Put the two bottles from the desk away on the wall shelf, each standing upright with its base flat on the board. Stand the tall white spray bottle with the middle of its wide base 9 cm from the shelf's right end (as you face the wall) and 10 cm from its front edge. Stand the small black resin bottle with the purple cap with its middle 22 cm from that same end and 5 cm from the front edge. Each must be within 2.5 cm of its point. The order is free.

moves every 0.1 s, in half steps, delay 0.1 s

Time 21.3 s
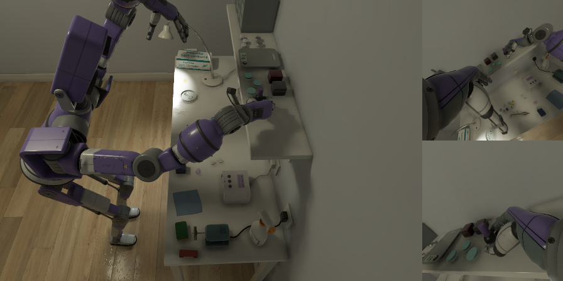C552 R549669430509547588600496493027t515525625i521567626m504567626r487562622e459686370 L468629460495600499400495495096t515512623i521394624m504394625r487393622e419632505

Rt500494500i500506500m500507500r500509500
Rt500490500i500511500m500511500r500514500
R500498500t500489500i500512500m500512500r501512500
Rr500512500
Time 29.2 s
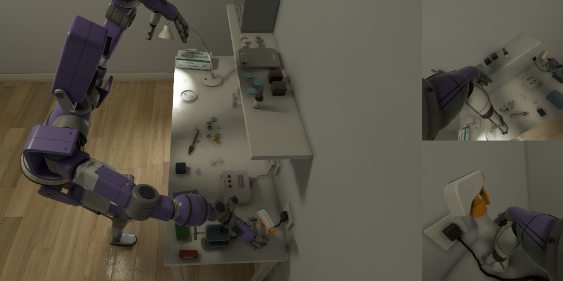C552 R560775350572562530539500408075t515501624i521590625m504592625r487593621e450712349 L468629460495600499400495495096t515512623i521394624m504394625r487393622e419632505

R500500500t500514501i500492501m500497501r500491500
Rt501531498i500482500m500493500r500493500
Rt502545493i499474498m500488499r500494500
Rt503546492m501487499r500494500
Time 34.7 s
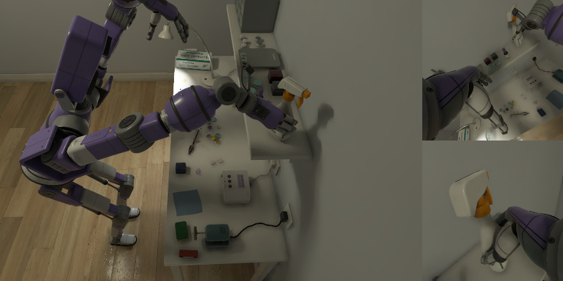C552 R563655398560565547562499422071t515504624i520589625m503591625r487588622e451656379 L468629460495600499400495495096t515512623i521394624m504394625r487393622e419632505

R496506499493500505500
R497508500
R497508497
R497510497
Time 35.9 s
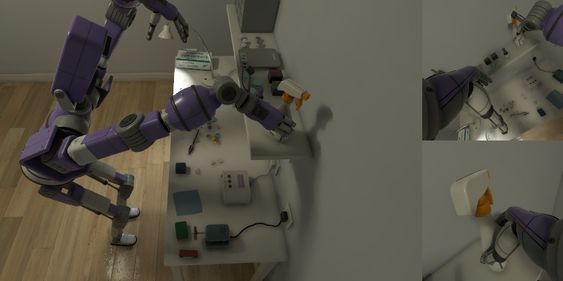C552 R562658398558568545562499422071t516504624i521589625m504591625r487588622e451656379 L468629460495600499400495495096t515512623i521394624m504394625r487393622e419632505

R499502501t500502500i500499500m500499500r500499500
R499502499t500499500i500501500m500501500r500501500
R499500499t500499500i500501500m500501500r500502500
R499500499t499499500i500501500m500502500r500503500
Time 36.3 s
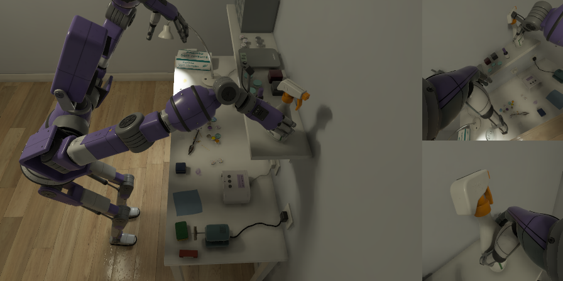C552 R562658398558568545562498422076t516501624i521591625m504593625r487589622e451656378 L468629460495600499400495495096t515512623i521394624m504394625r487393622e419632505

Rt499499500i500502500m500503500r500503500
Rt499492499i500508500m500507500r500507500
Rt500489500i500512500m500512500r500512500
Rt500488499i500509500r501510500
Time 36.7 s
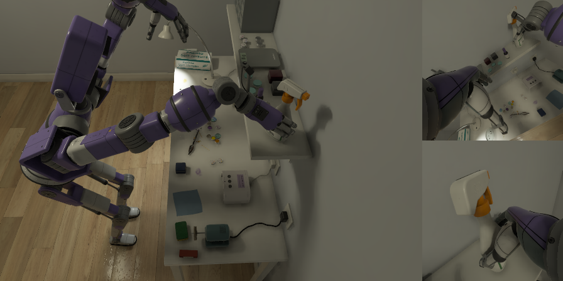C552 R562658398558568544562498422093t515493624i521601625m503601625r487598622e451656378 L468629460495600499400495495096t515512623i521394624m504394625r487393622e419632505

Rt500494499i500505499r501508500
Rr500505500
Rr500503500
hold
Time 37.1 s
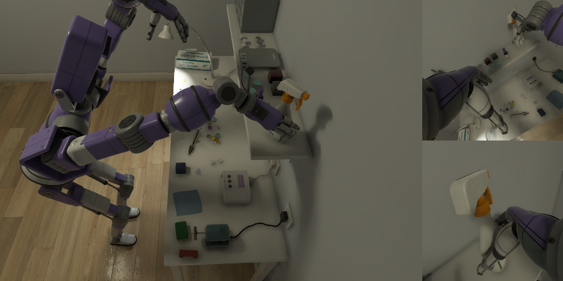C552 R562658398558568544562498422096t515487623i521605624m503606625r487607622e451656378 L468629460495600499400495495096t515512623i521394624m504394625r487393622e419632505

hold
R496498496
R490494491
R476488479
R461486471t500501500
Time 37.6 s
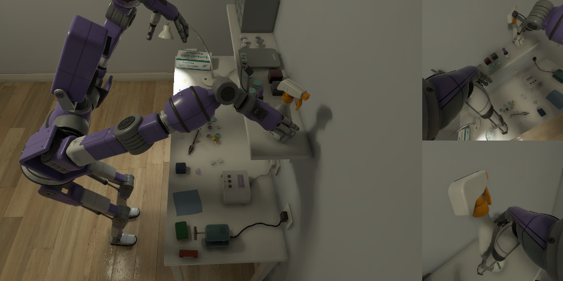C552 R560657397558568544562498422096t515487623i521605624m503606625r488607622e449654372 L468629460495600499400495495096t515512623i521394624m504394625r487393622e419632505

R442486462
R430486462
R419490471
R415496484e458496418
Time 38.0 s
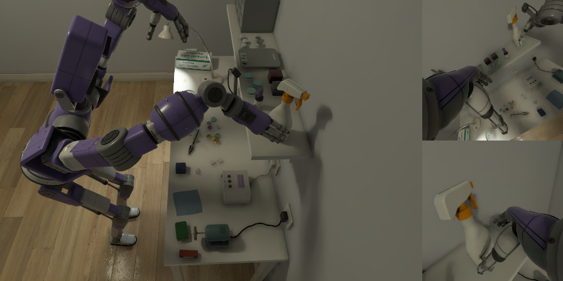C552 R548654389559568544562498421096t515488623i521606624m503606625r488607622e440649352 L468629460495600499400495495096t515512623i521394624m504394625r487393622e419632505

R426500493e472510438
R439500497e483516453
R456500498e490514469
R472500499e495510482
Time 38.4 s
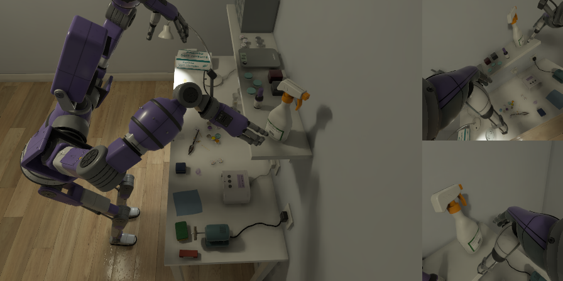C552 R533654388559568544562498421096t515488623i521606624m503606625r488607622e435651341 L468629460495600499400495495096t515512623i521394624m504394625r487393622e419632505

R486502501
hold
hold
hold
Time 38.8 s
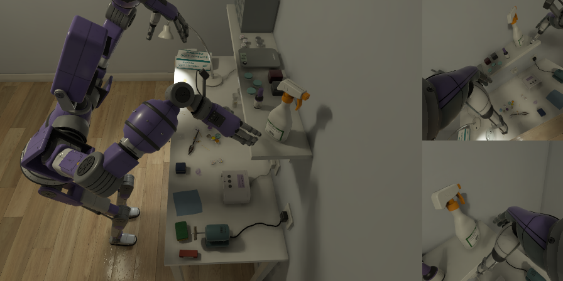C552 R530654388558568544562498422096t515488623i521606624m503606625r488607622e435652340 L468629460495600499400495495096t515512623i521394624m504394625r487393622e419632505

hold
hold
hold
hold
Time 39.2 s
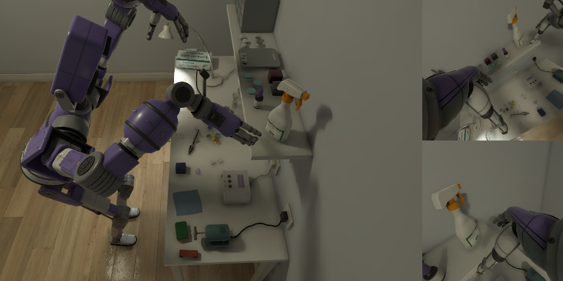C552 R531654388558568544562498422096t515488623i521606624m503606625r488607622e435652340 L468629460495600499400495495096t515512623i521394624m504394625r487393622e419632505

hold
hold
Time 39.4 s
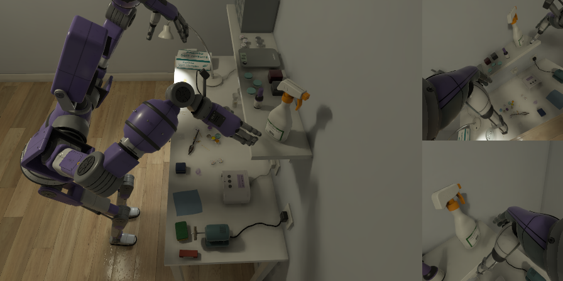C552 R531654388558568544562498422096t515488623i521606624m503606625r488607622e435652340 L468629460495600499400495495096t515512623i521394624m504394625r487393622e419632505

hold
hold
hold
hold
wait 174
done
